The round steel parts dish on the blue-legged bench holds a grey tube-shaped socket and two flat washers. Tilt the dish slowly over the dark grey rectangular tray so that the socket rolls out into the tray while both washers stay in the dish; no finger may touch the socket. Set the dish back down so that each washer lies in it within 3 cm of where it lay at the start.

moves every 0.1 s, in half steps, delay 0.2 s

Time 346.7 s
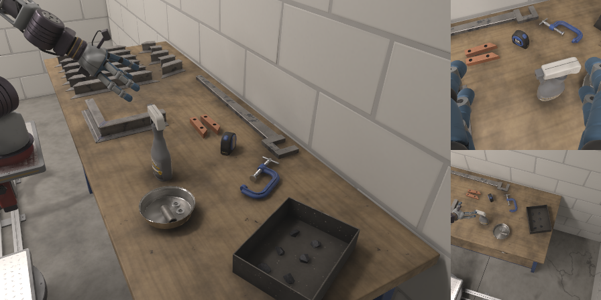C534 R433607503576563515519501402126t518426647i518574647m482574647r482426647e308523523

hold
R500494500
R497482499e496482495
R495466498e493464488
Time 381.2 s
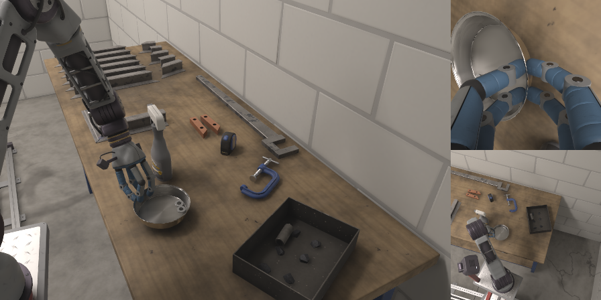C534 R444668449534587463422548541000t518494646i518507646m482506646r482494646e409532427

R500502500i497458467m497465477r497539468
Ri497458467m497465478r497539468
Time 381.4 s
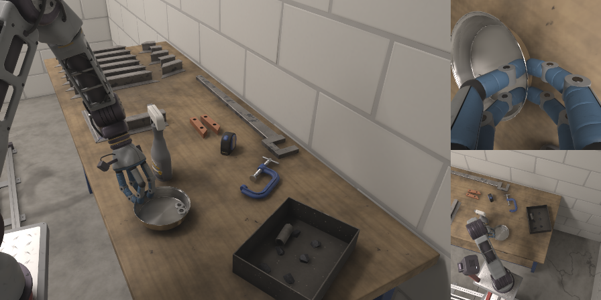C534 R444669449534587463422548541000t519494646i518507646m482506646r482494646e409533428

R500500500i497458467m497465478r497539468
Ri497458467m497465478r497539468
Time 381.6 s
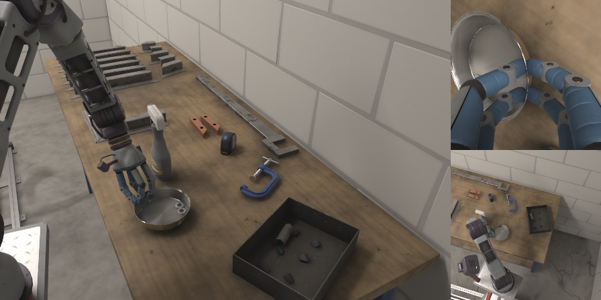C534 R444669449534586463422548541000t519494646i518507646m482506646r482494646e409533428

Ri497458467m497465478r497539468
R500500500t502526483i498463473m497470482r498535474
Rt501512494i499482491m499486494r499517491
R500502500500500500500t500499500i500499500m500499500r500501500
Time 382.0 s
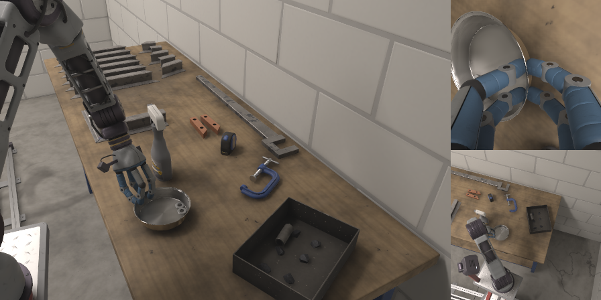C534 R444669449534586463422548541000t519494646i518507646m482506646r482494646e409533428

Ri500501500m500501500r500499500
hold
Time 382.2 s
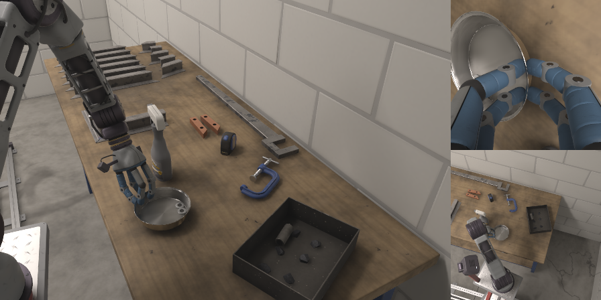C534 R444670449534586463422548541000t518493647i518507647m482507647r482492646e409533428

R498498501t500500499m500500499
R497492502t500499499i500501499m500502499r500499499
R493480504t500495499i500506499m500506499r500495499
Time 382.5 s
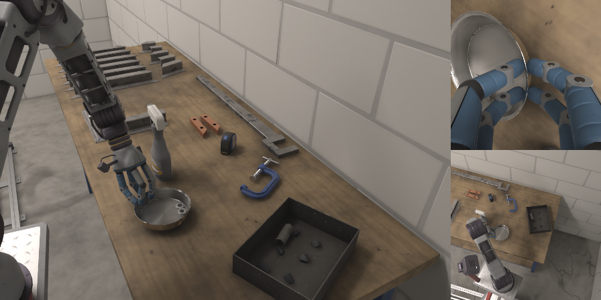C534 R444669449534586463422548541001t518492647i518509647m482508647r482491647e409533428

R490470506t500490499i500511499m500510500r500490499
R487460510t500489500i500512500m500511501r500488500
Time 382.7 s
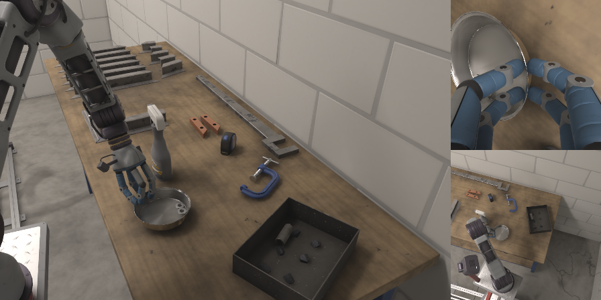C534 R444668449534586463422548541005t518490646i518510646m482510646r482490646e409532427

R485450514t500489501i500511501m500511501r500488501
R481442519t500490501i500510501m500511501r500488501
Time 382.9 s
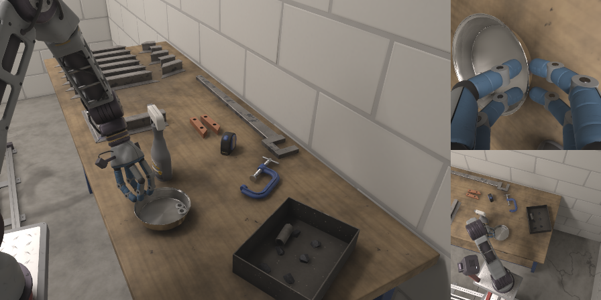C534 R442663450534586463422548541020t518482646i518518646m482517646r482482646e407530425

R481436523t500490500i500510500m500512500r500488500
R480436526t500489500i500511500m500512500r500488500
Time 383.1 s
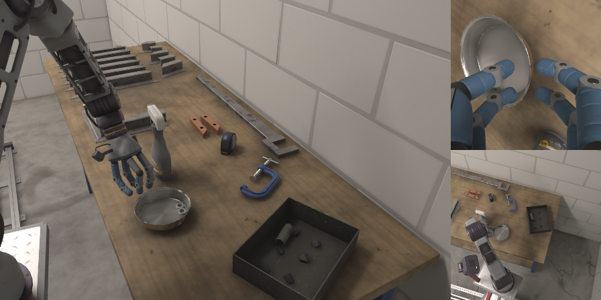C534 R441659452534586463422548541030t518477646i518523647m482522647r482477646e405527422

R479442524t500489500i500512500m500512500r500489500
R485456521t500489500i500512500m500511500r500489500
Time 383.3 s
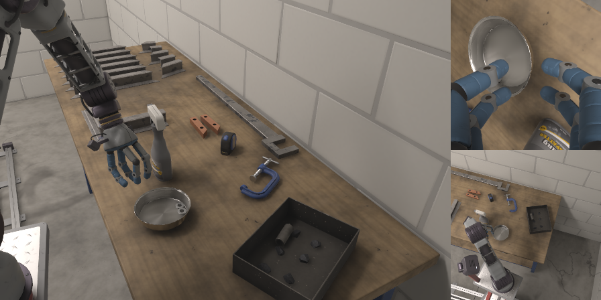C534 R438650455534586463422548541046t518469646i518530647m482531647r482468646e403524419

R489470513t500489500i500512500m500511500r500488500
R497484507t500491500i500510500m500510500r500490500
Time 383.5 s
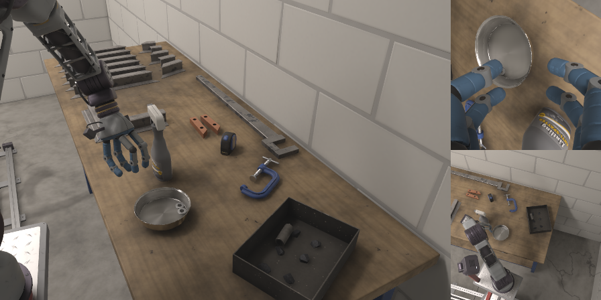C534 R437646457534586463422548541057t518463647i518536647m482536647r482463646e401522417

Rr500494500
Rr500498500
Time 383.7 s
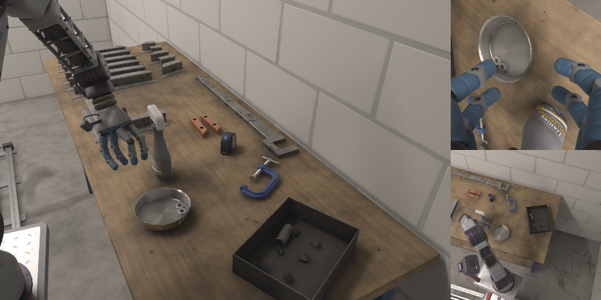C534 R436643458534586463422548541074t518455647i518544647m482544647r482455646e400522417

hold
hold
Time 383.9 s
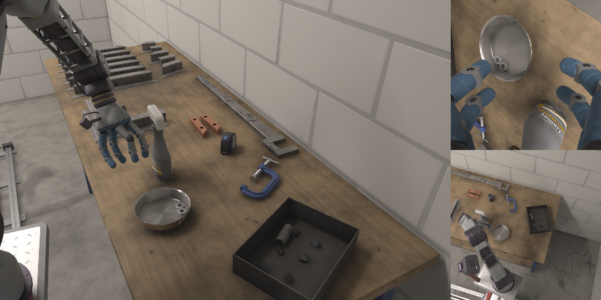C534 R436643458534586463422548541078t518453647i518547647m482547647r482453646e400522417

hold
hold
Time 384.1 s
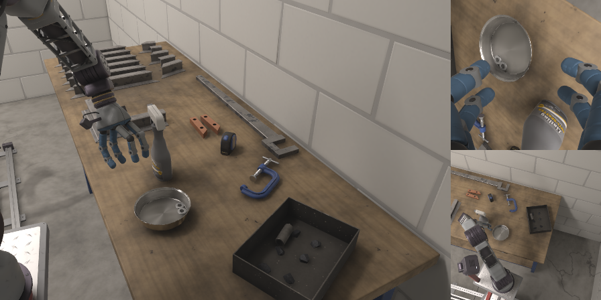C534 R436643458534586463423548541078t518453647i518547647m482547647r482453646e400522417

hold
hold
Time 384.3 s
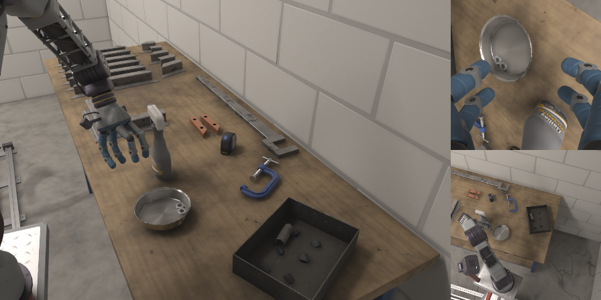C534 R436643458534586463423548541079t518453647i518547647m482547647r482453646e400522417

hold
hold
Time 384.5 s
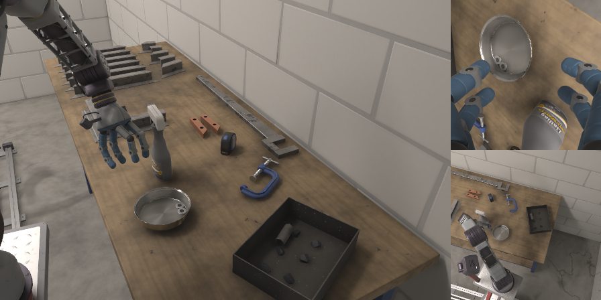C534 R436643458534586463423548541079t518453647i518547647m482547647r482453646e400522417

done
